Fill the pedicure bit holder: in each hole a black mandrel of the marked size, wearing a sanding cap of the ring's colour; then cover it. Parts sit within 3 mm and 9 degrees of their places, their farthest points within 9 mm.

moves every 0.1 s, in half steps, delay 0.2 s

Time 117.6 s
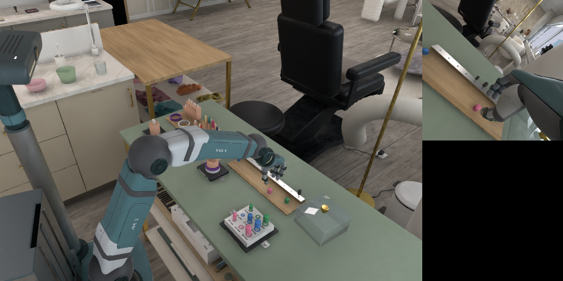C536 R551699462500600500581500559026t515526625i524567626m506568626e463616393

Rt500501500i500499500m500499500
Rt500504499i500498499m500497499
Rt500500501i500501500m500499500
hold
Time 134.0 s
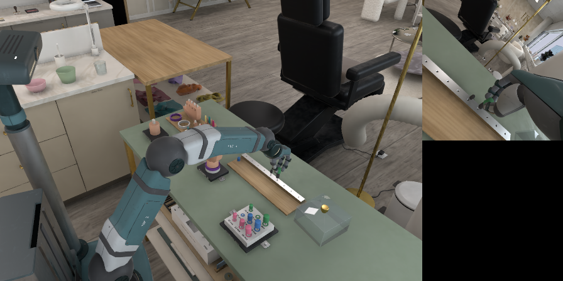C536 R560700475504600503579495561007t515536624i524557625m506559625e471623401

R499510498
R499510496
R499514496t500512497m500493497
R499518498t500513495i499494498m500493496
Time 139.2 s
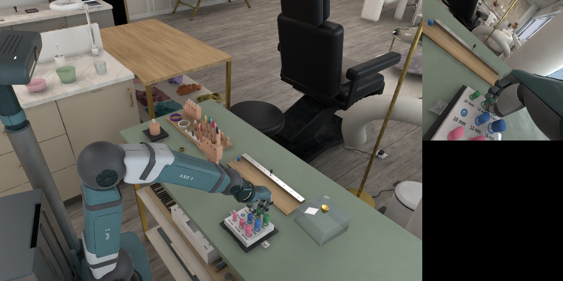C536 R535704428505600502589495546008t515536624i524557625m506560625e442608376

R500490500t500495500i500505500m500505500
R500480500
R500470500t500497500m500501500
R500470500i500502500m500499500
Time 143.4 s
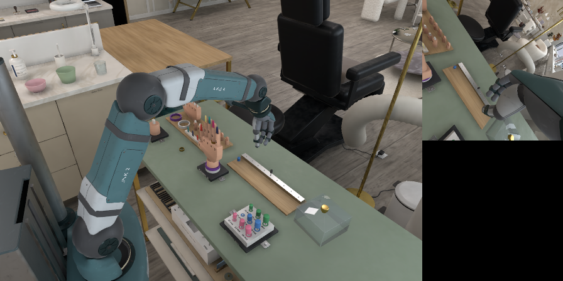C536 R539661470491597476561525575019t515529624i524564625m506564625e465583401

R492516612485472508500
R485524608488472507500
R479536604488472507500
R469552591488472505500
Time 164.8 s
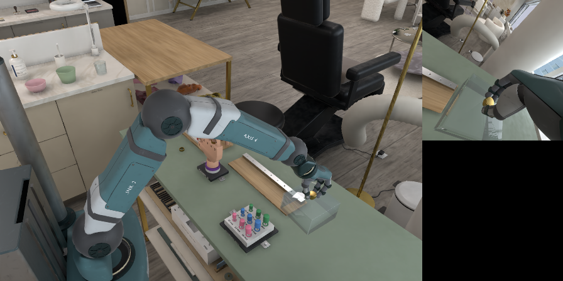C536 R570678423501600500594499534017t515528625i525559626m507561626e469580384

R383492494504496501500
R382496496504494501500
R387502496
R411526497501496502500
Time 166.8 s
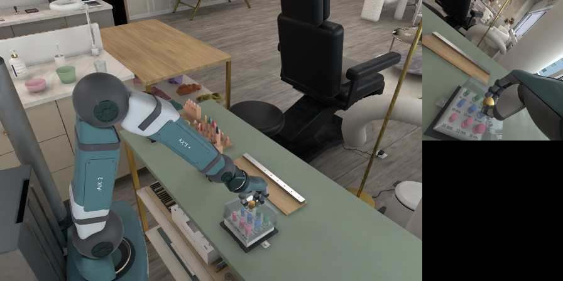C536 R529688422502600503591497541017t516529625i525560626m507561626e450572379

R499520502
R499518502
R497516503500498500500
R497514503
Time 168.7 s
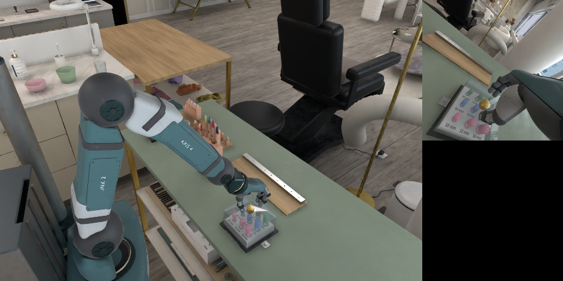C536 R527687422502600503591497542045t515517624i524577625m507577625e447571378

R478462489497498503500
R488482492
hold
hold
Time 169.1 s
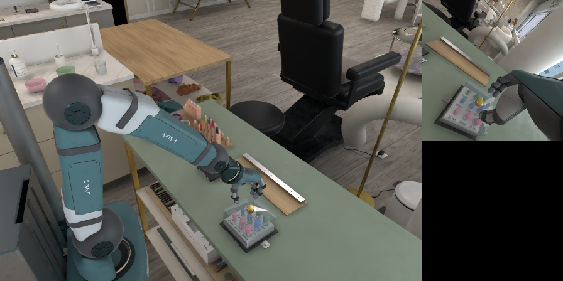C536 R523678420500600500590500544044t515517624i524576625m507576625e438570373

hold
hold
hold
hold
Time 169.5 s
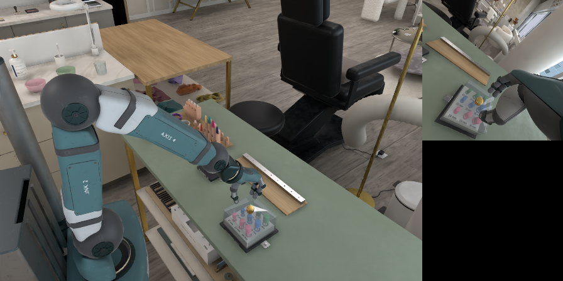C536 R523678420500600500590500544044t515517624i524576625m507576625e438570373

hold
hold
hold
hold
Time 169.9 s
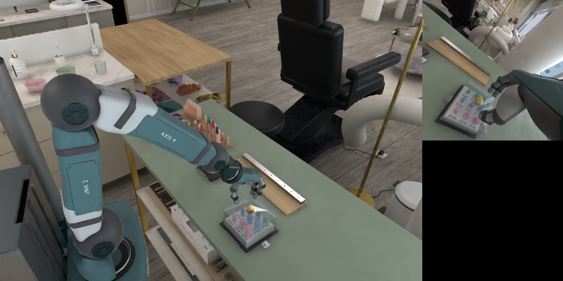C536 R523678420500600500590500544044t515517624i524576625m507576625e438570373

done
